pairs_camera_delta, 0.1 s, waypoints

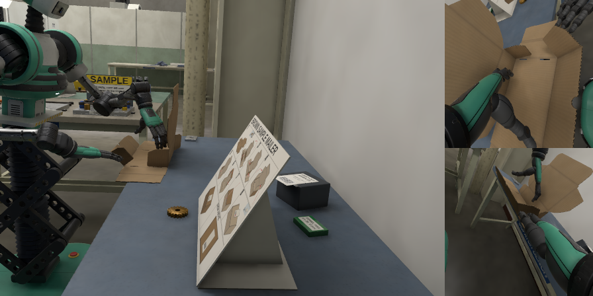R -434 92 1217, 12 89 44, 61 -42 67, 30, tips 55 104 74, 27 145 95, 4 153 102, -18 145 97, -40 123 85. L -307 -25 1470, -19 91 37, -70 -39 60, 96, tips 14 35 108, 21 -128 108, 4 -128 109, -13 -129 106, -30 -123 86. Base. Camera 1232, 6 -97 -26

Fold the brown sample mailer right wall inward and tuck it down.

R: position x=-21 y=+14 z=-17 rotation rx=+1.0 ry=+3.6 rz=+0.1 grip=-1 thumb thumb_x=+0 thumb_y=+0 thumb_z=+0 index index_x=-1 index_y=-1 index_z=+2 middle middle_x=+0 middle_y=+0 middle_z=+0 ring ring_x=+0 ring_y=+0 ring_z=+0 little little_x=-1 little_y=+0 little_z=+0 | L: position x=-20 y=-1 z=+0 rotation rx=+2.2 ry=-9.1 rz=-0.5 thumb thumb_x=+1 thumb_y=+1 thumb_z=-1 index index_x=+0 index_y=-1 index_z=-1 middle middle_x=+0 middle_y=+0 middle_z=-1 ring ring_x=+0 ring_y=-1 ring_z=-1 little little_x=+0 little_y=-2 little_z=-1 | base forward=+0 left=+0 turn_left=+0.0
